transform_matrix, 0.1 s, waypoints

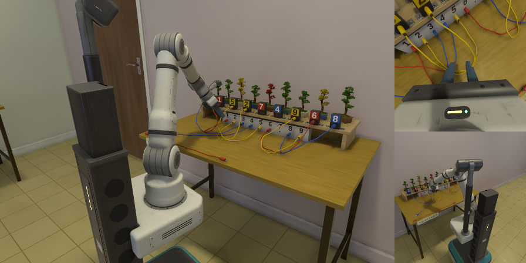R 564 222 135, 53 -23 -81, -39 -92 1, 26. Base. Camera -370 -766 568, 57 74 -36, 78 -63 -4
matrix: 0.751 -0.392 0.531 0.564 -0.315 -0.920 -0.233 0.222 0.580 0.008 -0.814 0.135; gripper: 0.026
base: 0.000 0.000 0.000

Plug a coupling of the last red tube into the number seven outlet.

matrix: 0.647 -0.611 0.455 0.505 -0.495 -0.791 -0.359 0.171 0.580 0.008 -0.815 0.122
base: 0.001 0.000 -0.001
